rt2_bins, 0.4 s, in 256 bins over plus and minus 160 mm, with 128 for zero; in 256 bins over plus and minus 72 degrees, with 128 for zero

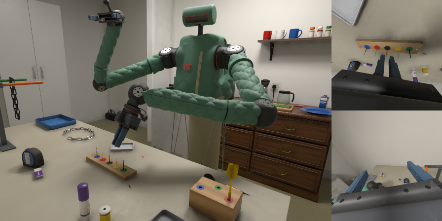R 676 -255 1421, 89 42 -17, 42 -91 -7, 110. L 888 43 908, 47 -15 -87, 31 95 0, 13. Camera 1362 573 1210, -81 -53 -24, -55 84 2

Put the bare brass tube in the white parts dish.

0 128 128 128 128 128 128 0 130 127 125 128 128 128 224
